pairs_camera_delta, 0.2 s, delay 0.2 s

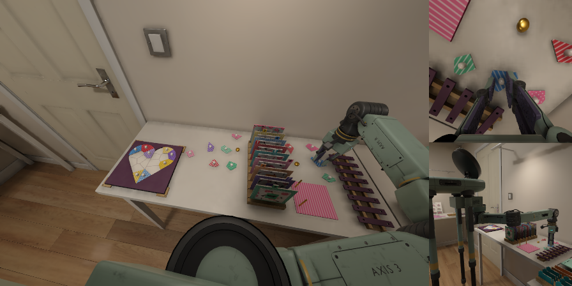R 470 73 627, 0 67 74, -43 -67 61, 21. Base. Head 10 48. Camera 539, 0 -67 -74

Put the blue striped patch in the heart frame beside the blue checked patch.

position x=+0 y=+0 z=+0 grip=-14 | base forward=+0 left=+0 turn_left=+0.0
